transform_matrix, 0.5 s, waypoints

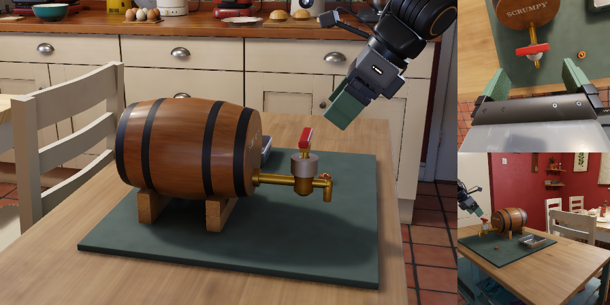R 496 252 209, 58 -3 -82, -8 -100 -2, 94. Camera 531 1060 438, 16 -92 -36, -99 -17 -1
matrix: 0.813 -0.084 0.576 0.496 -0.080 -0.996 -0.033 0.252 0.577 -0.019 -0.817 0.209; gripper: 0.094

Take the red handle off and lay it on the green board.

matrix: 0.814 -0.064 0.577 0.551 -0.057 -0.998 -0.029 0.249 0.577 -0.009 -0.816 0.170; gripper: 0.082
